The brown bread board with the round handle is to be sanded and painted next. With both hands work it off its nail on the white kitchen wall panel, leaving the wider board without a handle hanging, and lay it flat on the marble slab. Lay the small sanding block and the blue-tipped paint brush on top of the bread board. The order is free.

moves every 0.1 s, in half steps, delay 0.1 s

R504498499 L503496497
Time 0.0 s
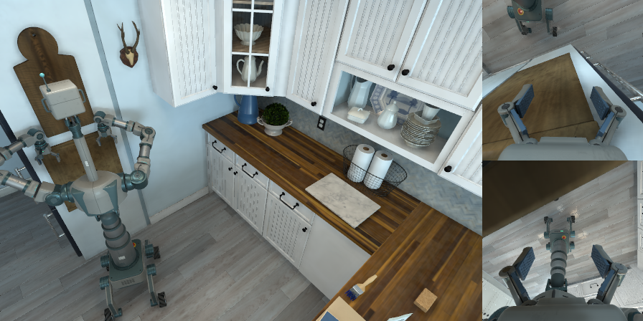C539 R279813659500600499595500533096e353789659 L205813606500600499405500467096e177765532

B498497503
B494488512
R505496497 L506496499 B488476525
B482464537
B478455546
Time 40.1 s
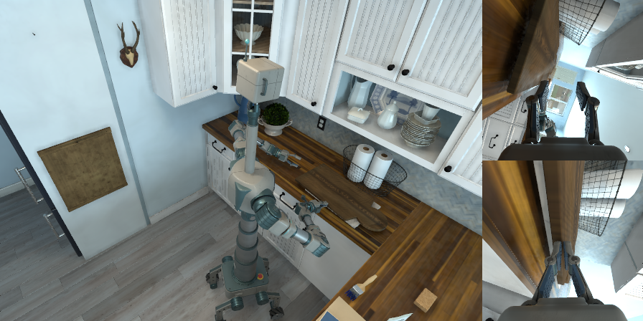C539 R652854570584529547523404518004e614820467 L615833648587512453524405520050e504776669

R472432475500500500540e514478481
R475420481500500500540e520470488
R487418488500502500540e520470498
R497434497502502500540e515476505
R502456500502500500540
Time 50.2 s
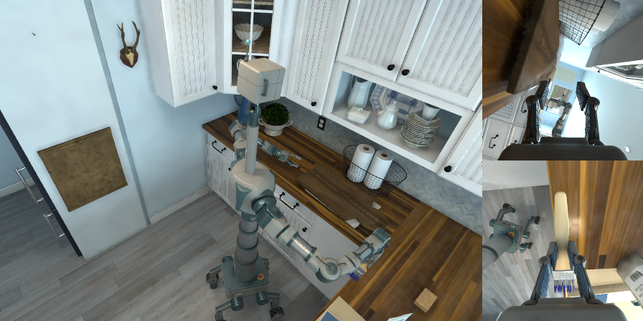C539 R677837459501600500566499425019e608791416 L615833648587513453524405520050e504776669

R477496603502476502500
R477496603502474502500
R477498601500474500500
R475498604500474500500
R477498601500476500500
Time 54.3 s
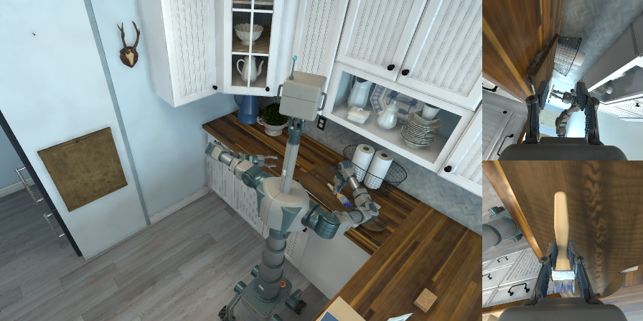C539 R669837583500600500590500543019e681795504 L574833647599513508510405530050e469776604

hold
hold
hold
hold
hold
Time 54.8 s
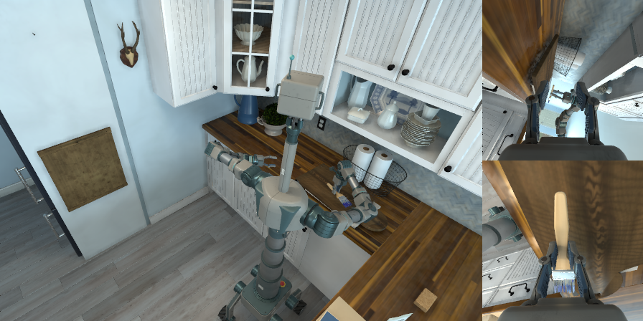C539 R669837583500600500590500543019e681795504 L573833647599512508510405530050e469776604

R499498496
R501506496
R505518493
R505532493
R503544493
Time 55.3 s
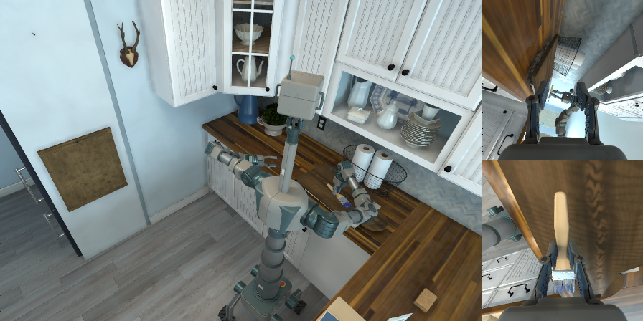C539 R669839582500600500590500543019e681796503 L573833647599512508510405530050e469776604

R501544494
R501538496
R500528498
R500520498500500500523
R499508496
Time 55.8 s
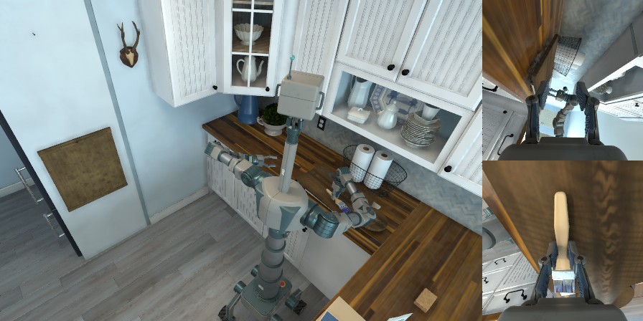C539 R669851582500600500590500543019e679801502 L573833647599513508510405530050e469776605

R499500496
hold
hold
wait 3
R501496496
hold
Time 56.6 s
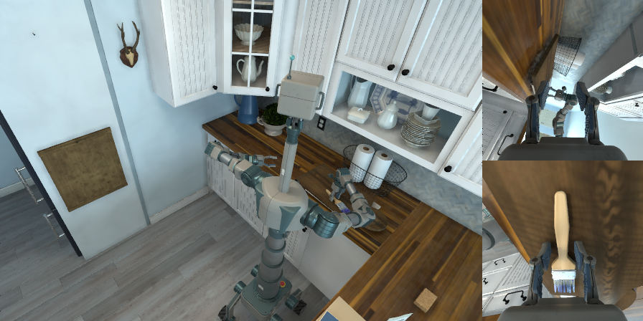C539 R669852582500600500590500543042e679802502 L573833647599512508510405530050e469776605

R501496496
hold
hold
R499484496
R501466496
R502444491500502500500
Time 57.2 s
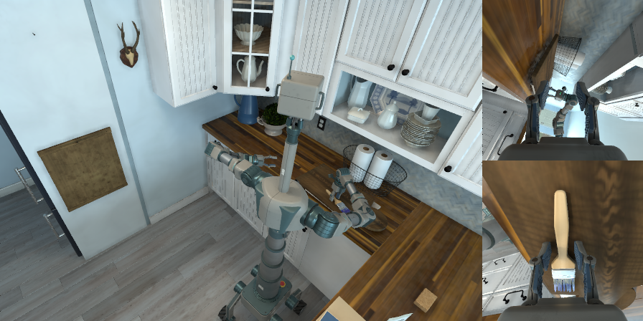C539 R670851582500600500590500543042e679802502 L573833647599512508510405530050e469776605

R506430482500504500540
R522442452500510500540
R538464420500518500540
R548486400500522502540
R551494395500524502524e533500407
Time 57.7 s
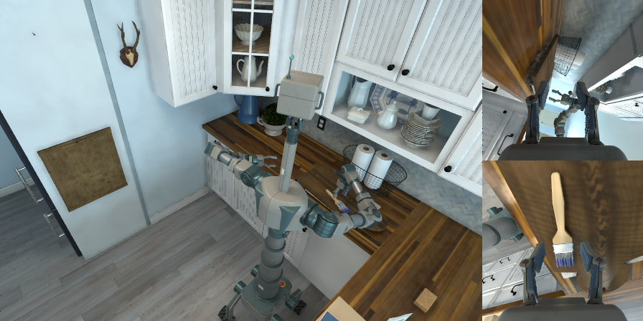C539 R674838573501600500593499536072e685798494 L573833647599512508509405530050e469776605

R549498397498524502500e528496404
R550500399498524500500
R548500400498524500500
R547498398498524500500
R549500397498524500500
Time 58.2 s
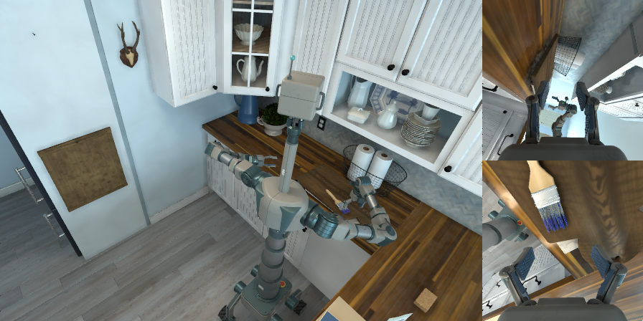C539 R687837546500600501599500514096e692797467 L573833647599512508510405530050e469776604

R549500397498524500500
R549498397500524500500
R549498397500524500500
R550498399500522500500
R548498400498522502500
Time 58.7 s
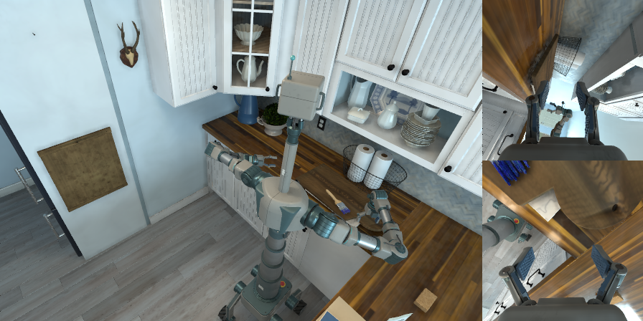C539 R701837519501600500600499492096e691792440 L573833647599512508510405530050e469776605

R547498398498524500500
R550496399500524500500
R550496399500522500500
R550498399500522500500
R548498400500524500500
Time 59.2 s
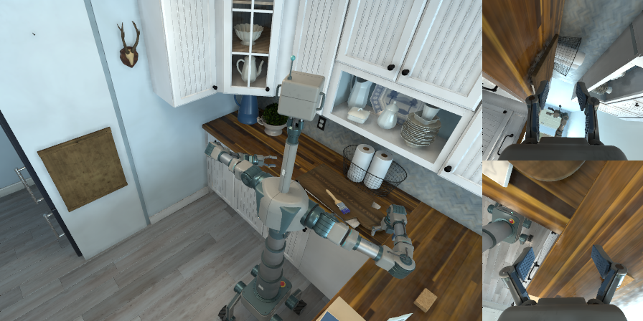C539 R714837493500600500596500471096e685781418 L573833647599512508510405530050e469776605

R548496400500524500500
R547496398500524500500
R548498400500522498500
R548498400498522498500
R546496400498524500500
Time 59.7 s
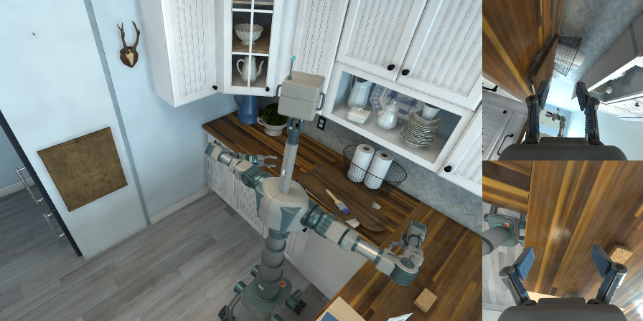C539 R727837466500600501587500451096e677768405 L573833647599513508510405530050e469776605

R546496400500524500500
R546496400500522498500
R548496400500522498500
R546498400500524498500
R546502402500524498500
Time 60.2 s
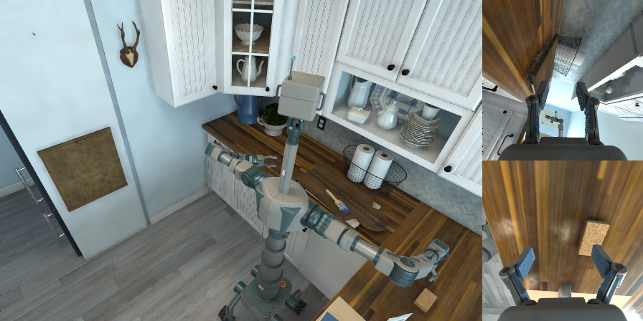C539 R740837440500600500574501433096e673762401 L573833647599513508510405530050e469776605

R541512407498522500500
R529536434498514500500
R516560468500508498500
R504556491
R498538500498500498500
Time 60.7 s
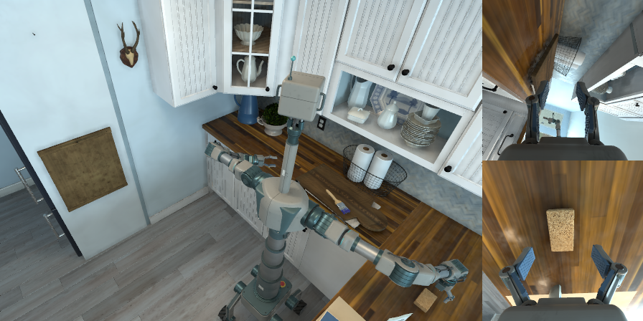C539 R750845420500600501562501422096e675766403 L574833647599513508510405530050e469776604

R496516501
hold
hold
hold
hold
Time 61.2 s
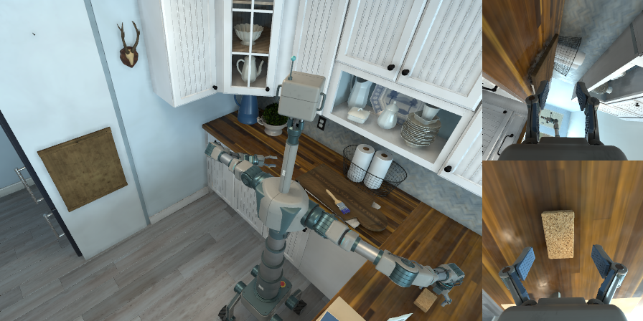C539 R750851420500600500562500422096e676768404 L574833647599513508510405530050e469776605

hold
R495496503
hold
hold
R496496501
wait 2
R497508503
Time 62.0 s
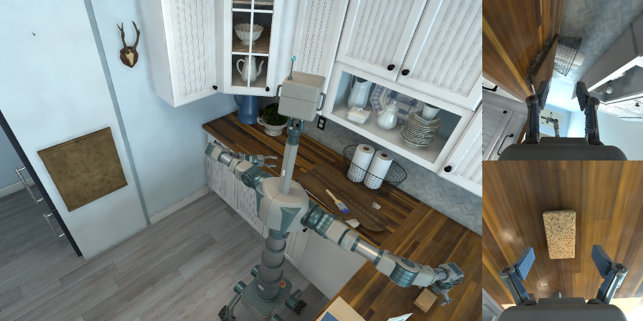C539 R750851420500600500562500422096e676768404 L574833647599513508510405530050e469776605

R497522505
R497536505
R498544502
R498542500
R498534498
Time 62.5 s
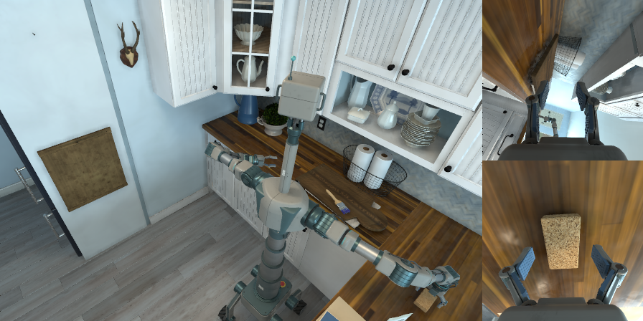C539 R749860422500600500562500422096e677772406 L574833647599513508510405530050e469776605

R496518499
R496504501
hold
R498496500500500500460
R498496500500500500460
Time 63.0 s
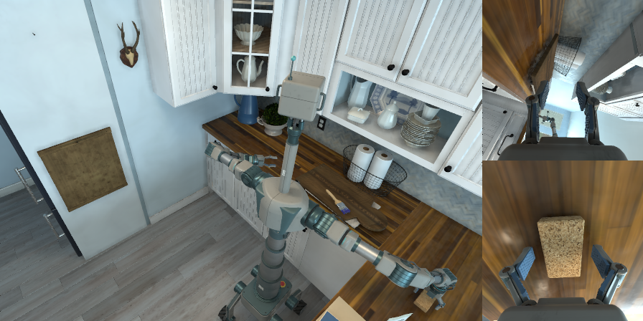C539 R749864421500600500562500422096e678774407 L574833647599513508510405530050e469776605

R498496500500500500460
R498496498500500498460
R498496498500500498490
R498496498500500500490
R498496500502500500490
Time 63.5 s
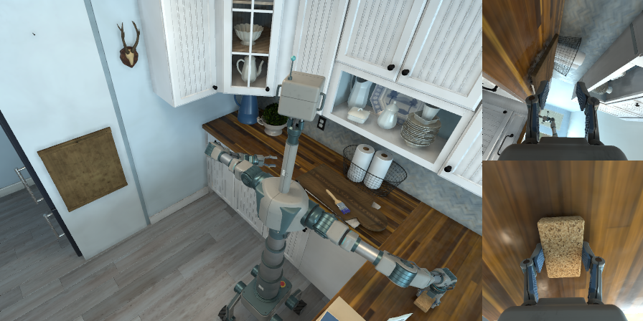C539 R749864421500600500562500422061e678774407 L574833647599513508510405530050e469776605

R498488500
R498478498
R496462499
R496450501
R498452500
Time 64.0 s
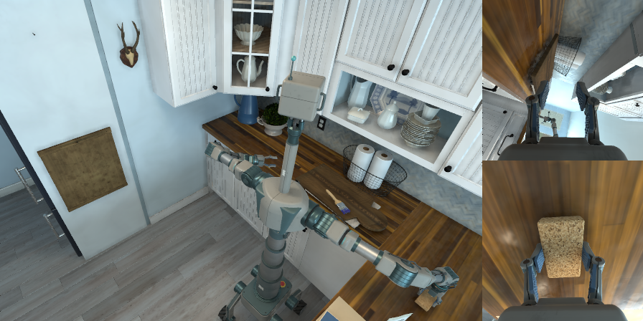C539 R749858421501600500562500422061e677772406 L574833647599513508510405530050e469776605

R498464500
R498478498
hold
hold
R496482501
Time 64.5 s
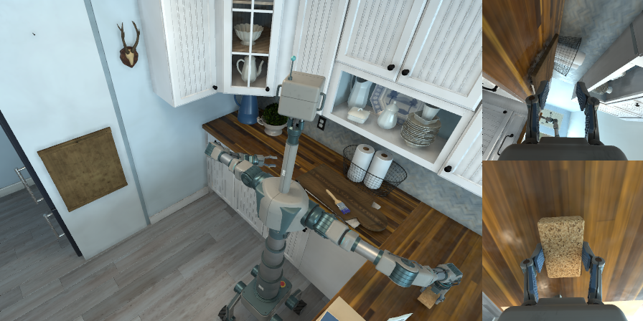C539 R749852421500600500562500422061e676768404 L574833647599513508510405530050e469776605

R497466503
R495442505498498500500
R491426514498496502500
R481438547500490502500e492490491
R473462582500484502500e498504498
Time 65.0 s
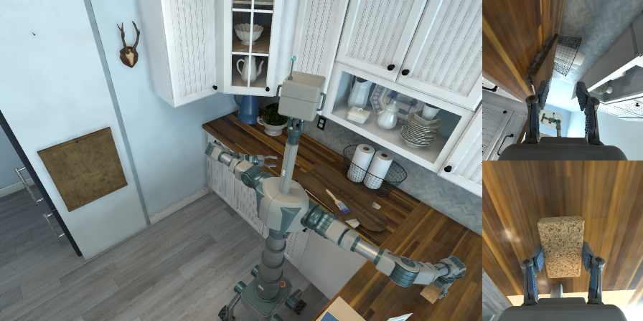C539 R749840424500600500564500423061e674764402 L574833647599513508510405530050e469776605

R469482601500480500500
R465494606500478500500
R464496606500478502500
R464498606502478502500
R463498604502478500500
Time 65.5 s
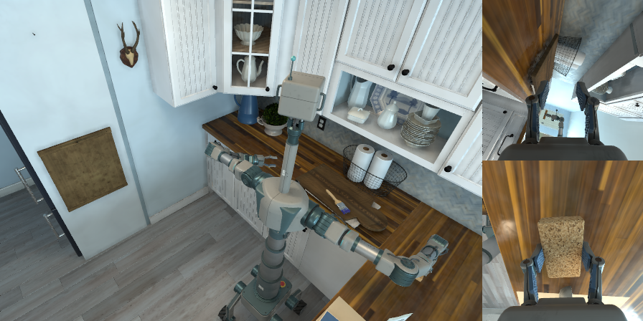C539 R740837451500600499578500437061e676767404 L574833647599513508510405530050e469776605

R465496606500478500500
R465496606500478500500
R465498606500480500500
R463498604502478502500e530536553
R465496604502478502500e529536559
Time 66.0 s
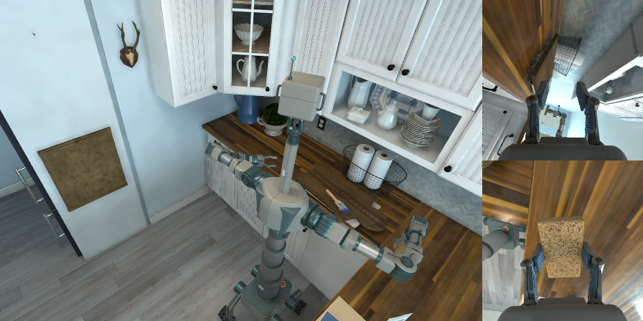C539 R731837479500600499589500454061e683777414 L574833647599513508510405530050e469776605

R465496604500478500500
R463498604500478500500
R465498604500478500500
R465498604502480500500
R465498604502480500500
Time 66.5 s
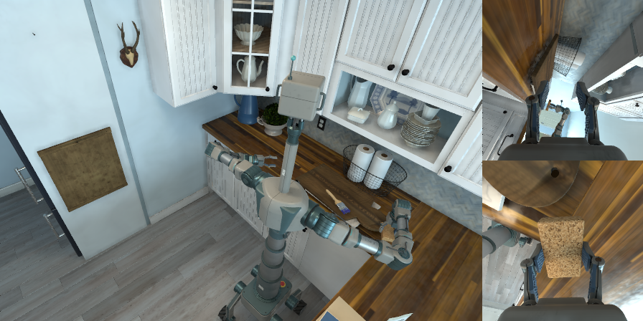C539 R722837508499600499596500473061e690787432 L574833647599513508510405530050e469776605

R465498604500478500500
R465496604500478500500
R465498604502478498500
R465498602502478498500
R465496602500478500500e497500599
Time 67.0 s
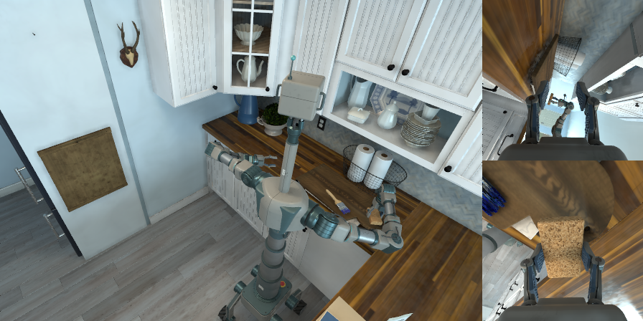C539 R713837536500600499600500493061e693794457 L573833647599513508510405530050e469776605

R467496601502478500500
R467496601502478500500
R467498601502478500500
R466500599502480498500
R470516588502482498500
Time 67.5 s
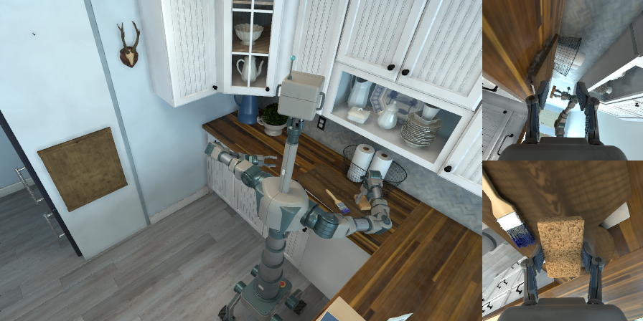C539 R704837565499600499599501514061e690794484 L573833647599513508510405530050e469776605

R477534573502484500500
R486550540502490500500
R496554511
R503546493
R502530491502500500523
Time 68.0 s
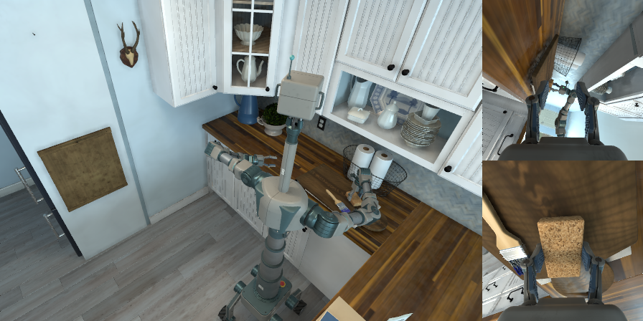C539 R700849578500600499597500523061e683797499 L573833647599512508510405530050e469776605

R503514493
hold
hold
hold
hold
hold
